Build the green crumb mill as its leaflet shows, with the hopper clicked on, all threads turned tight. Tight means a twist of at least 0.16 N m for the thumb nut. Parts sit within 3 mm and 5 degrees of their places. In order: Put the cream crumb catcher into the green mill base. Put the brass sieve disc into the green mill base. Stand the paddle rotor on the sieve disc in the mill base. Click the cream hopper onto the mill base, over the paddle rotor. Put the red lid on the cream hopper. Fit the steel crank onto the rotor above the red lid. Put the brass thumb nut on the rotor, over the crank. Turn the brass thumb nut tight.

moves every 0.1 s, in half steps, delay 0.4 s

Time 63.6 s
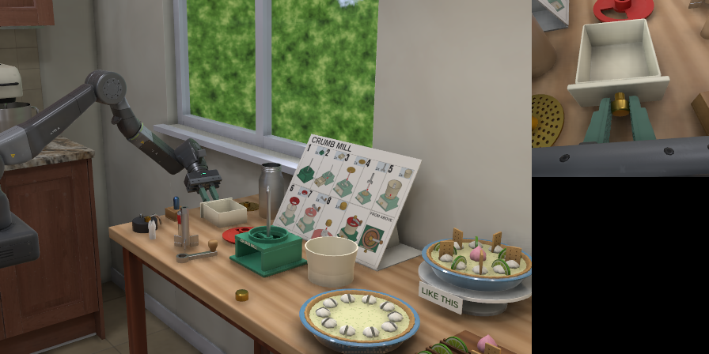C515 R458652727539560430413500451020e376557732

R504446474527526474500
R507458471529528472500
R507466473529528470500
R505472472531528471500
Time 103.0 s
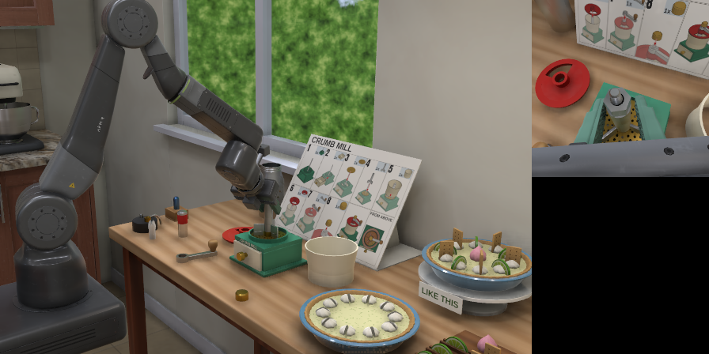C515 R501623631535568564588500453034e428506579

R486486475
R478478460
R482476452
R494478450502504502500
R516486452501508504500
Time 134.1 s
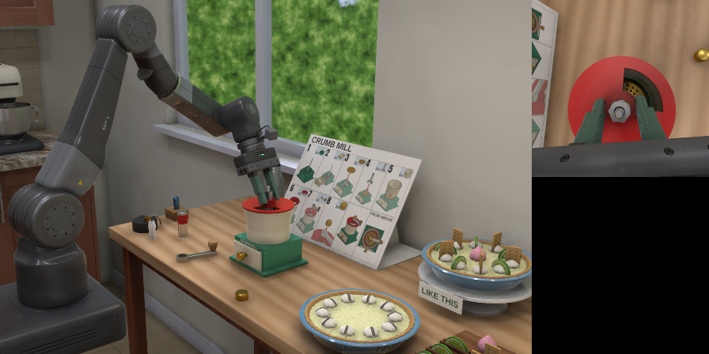C515 R501617627531590470431500428034e422509602

R496496501
R489488506
R479476515
R466466523500498498500
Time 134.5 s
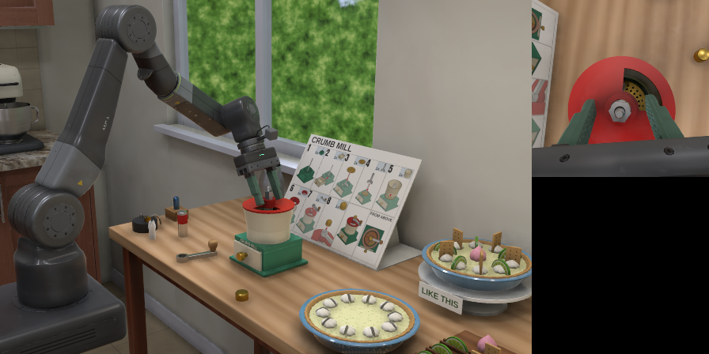C515 R501616627531590470431500428057e422509602

R454472523499492496500
R441488514497484491500
R432508505494476489500
R427522498492472485500
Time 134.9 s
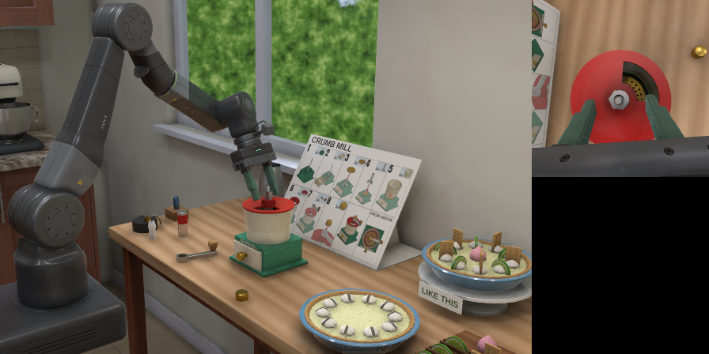C515 R498613629531590471431500428057e420508601

R421532497493470483500
R413540498492468485500
R409546497494470487500
R409550497494472487500
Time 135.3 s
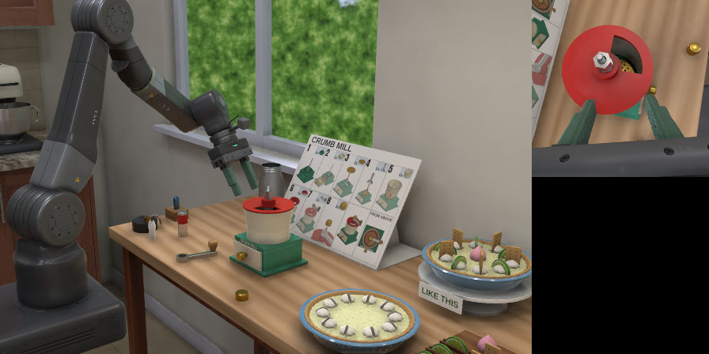C515 R484612632542587473442502419057e410504599

R407552497494474485500
R407554499494474487500
R413554500494474489500
R423550499496476489500
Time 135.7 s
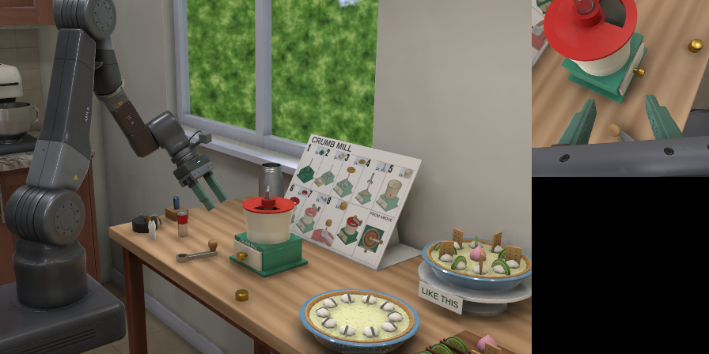C515 R465621632558579480463503407057e401502599

R445550499495482491500
R474554498497488493500
R496550497
R507536497500498500500
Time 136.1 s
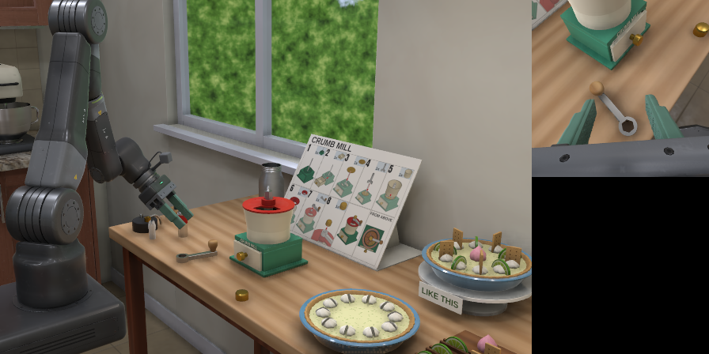C515 R447632632568572487480502402057e395505608

R507520497
hold
R500500498
hold
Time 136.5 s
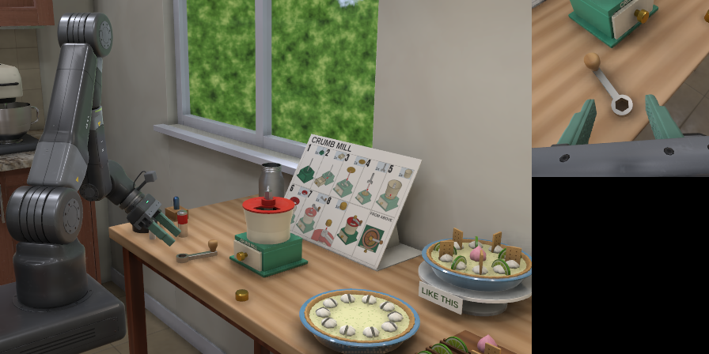C515 R440643632573568493490500400057e394514623

hold
hold
hold
R502500498
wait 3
R502504498500500500497
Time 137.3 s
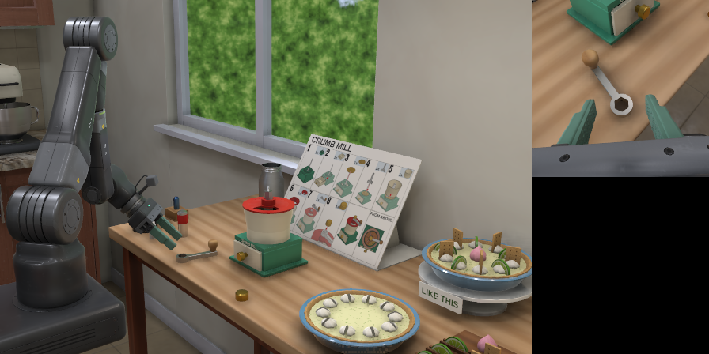C515 R441645632573568493490500400057e396516625

R506510499
R511520498
R515528496500500500495
R515532496
R515530496
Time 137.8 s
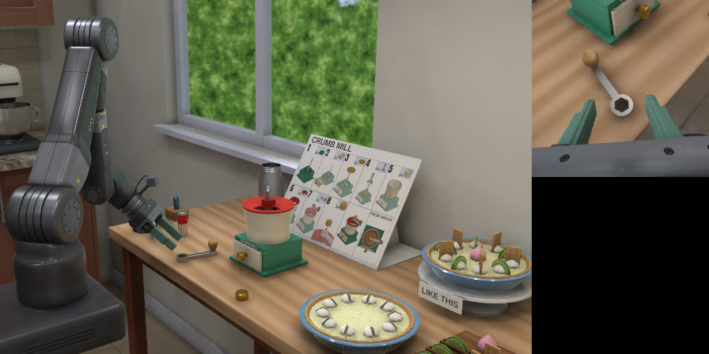C515 R441646632573568493490500400057e397516626

R511522498
R506514499
R502506498
hold
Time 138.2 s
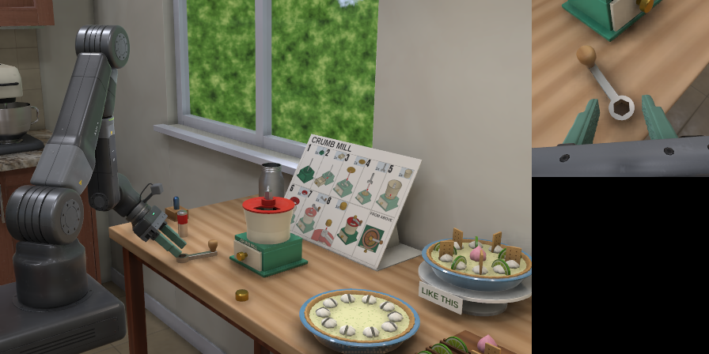C515 R444652632573568493490500400049e403522631

hold
R500498498500500500460
R500498498500500500460
R500500498500500500460
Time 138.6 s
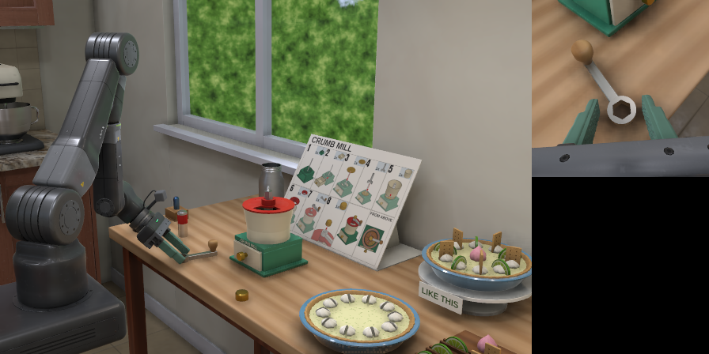C515 R445655632573568493490500400049e406525634

hold
R500498498500500500461
R498498498
hold
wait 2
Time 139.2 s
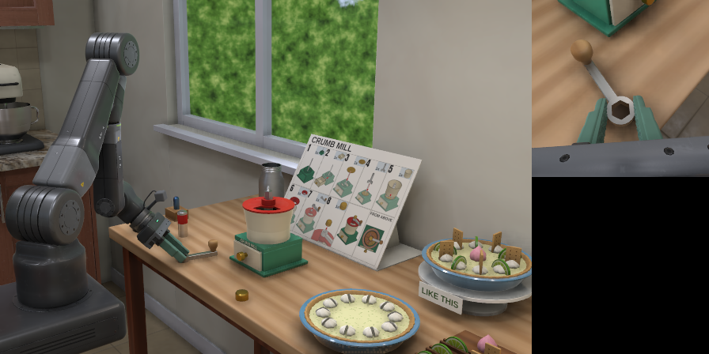C515 R446655632573568493491500400030e406525634

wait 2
R500488498
R500476498
R503456496502504500500
R505436493500512498500
R514422486500524498500
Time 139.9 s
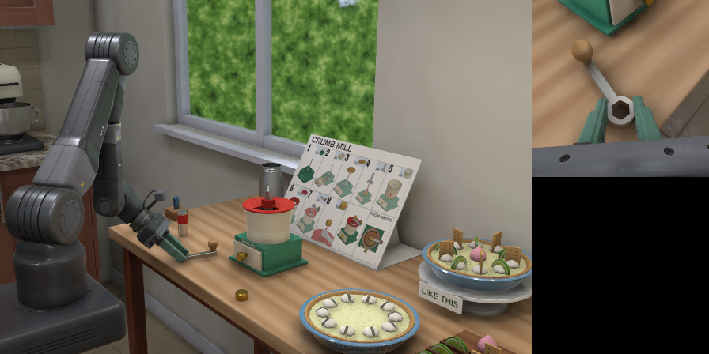C515 R445655632573568493490500400029e406525634

R521418481500536498500
R524426478500544498500
R524438476500548500500
R525450474498550500500
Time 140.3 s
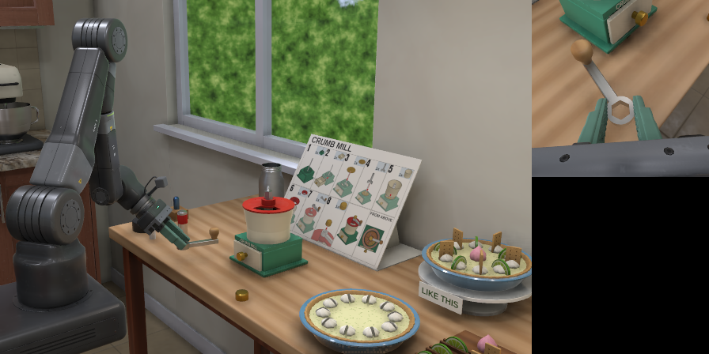C515 R447644631572568488484500401029e402517625

R525458474498552498500
R524460478498552498500
R526458478498550500500
R529456483500550500500
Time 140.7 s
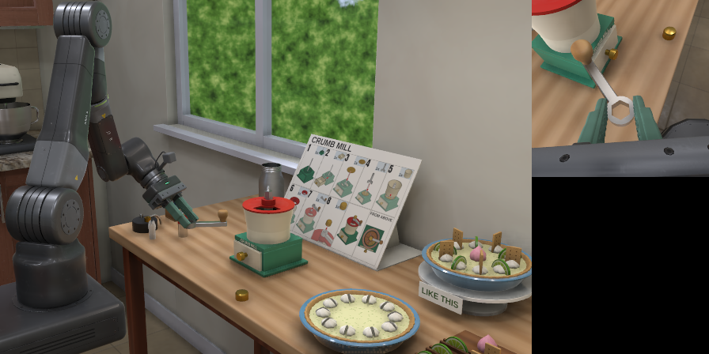C515 R452629626564569466452500412029e396508612

R533454485500550498500
R540450492498548500500
R548444502498548500500
R561438514500542498500
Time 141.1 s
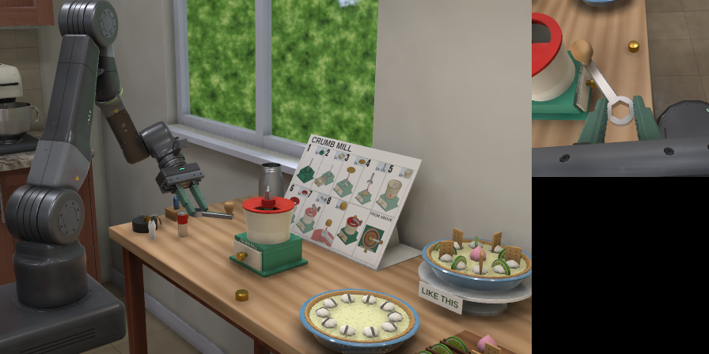C515 R457620622546569443422500437029e400507610

R571438522500534498500
R580448521498526500500
R585460516498518500500
R588474509500510498500
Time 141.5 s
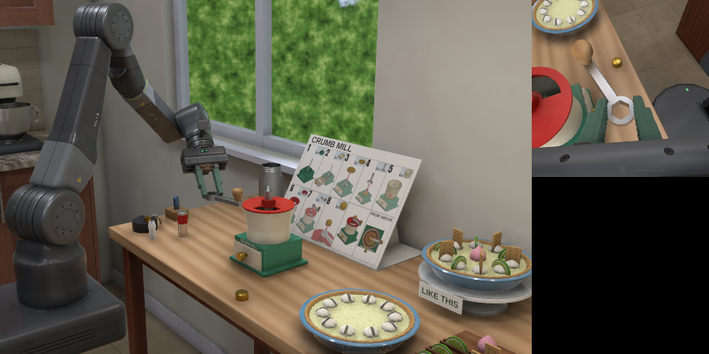C515 R465611621524569432406499466029e408508609

R585488500500504498500
R569500497
R549510498
R527522498
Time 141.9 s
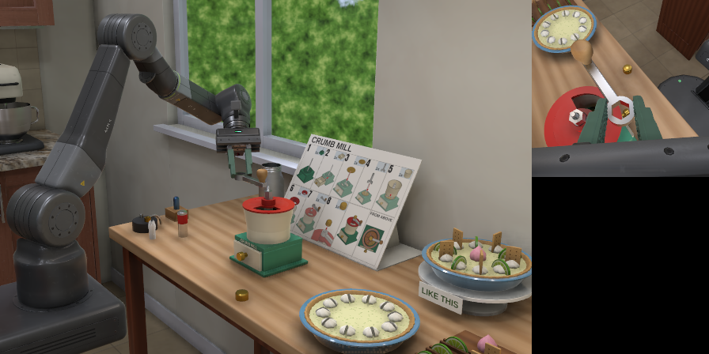C515 R483599626509569428401499487029e420514613

R511530498
R502530498
R498522498
R498512498
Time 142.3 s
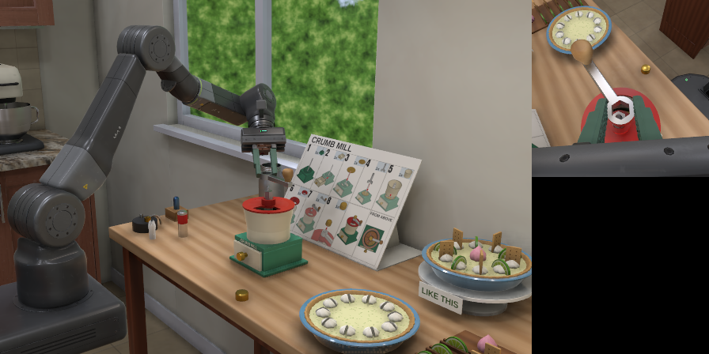C515 R498599626508569428401499489029e429521615

hold
hold
hold
hold
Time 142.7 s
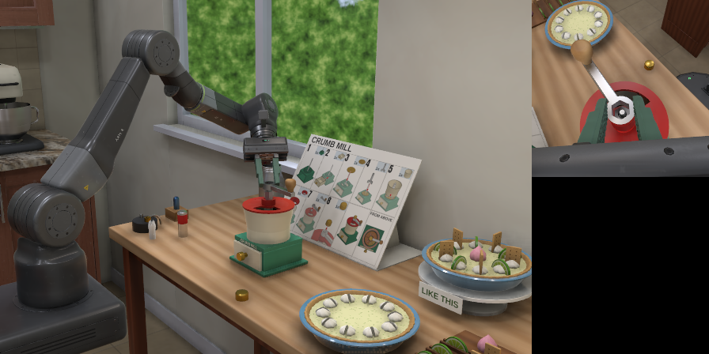C515 R500605626508569428401500488029e432523617

hold
R496498497
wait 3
R498500500
R498500500498498500500
R498502500
